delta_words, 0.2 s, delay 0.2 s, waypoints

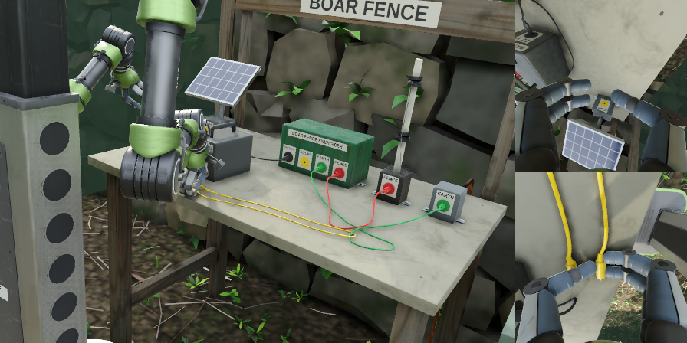R -136 552 1265, -8 100 4, -40 1 -92, 8, tips 0 -14 128, 12 11 130, -12 11 131. L -334 387 1537, 49 86 13, -71 31 64, 25, tips 0 22 129, 12 -21 131, -12 -21 131. Base. Camera 552, 3 35 94, 100 -9 0

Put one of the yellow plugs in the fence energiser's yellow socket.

R left 1 down 4 near 2 tipaway 0 close 8t500505498i500497499m500494497 L near 1 tipaway 0 open 1t500500500i500500500m500500500 B500500500
